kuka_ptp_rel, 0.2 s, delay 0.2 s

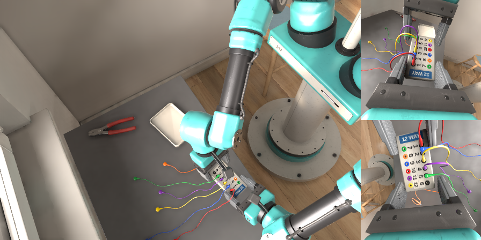R joints -30 62 70 0 52 109, 676 148 104, -7 30 -95, 98 21 0, 70. L joints 17 49 85 62 68 46, 656 235 85, 21 -94 -27, -98 -22 0, 60. Camera 860 405 1016, -17 -44 -88, -85 51 -9

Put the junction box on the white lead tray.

R: PTP_REL {A1 0.00, A2 0.05, A3 -0.10, A4 0.00, A5 0.05, A6 -0.01}
L: GRIP(49.9)
